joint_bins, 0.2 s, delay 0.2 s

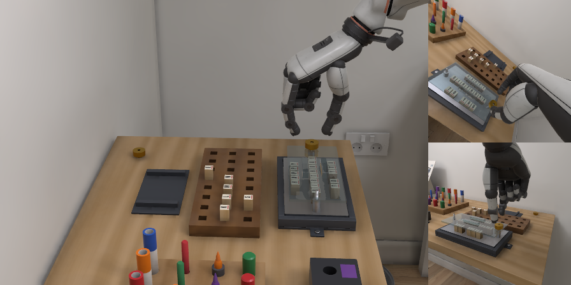R joints 79 3 109 23 66 -101, 281 -463 107, 1 -1 -100, 96 -27 1, 24, tips 21 35 177, 21 98 178, 9 62 106, -14 57 94, -31 55 85. Torso joints 365. Base. Camera 781 586 642, -25 -86 -44, -96 28 -2

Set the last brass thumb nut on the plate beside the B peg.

114 113 144 125 99 174 44 128 128 128 128 128 128 128 128 128 128 128 128 128 128 128 128 128 128 128
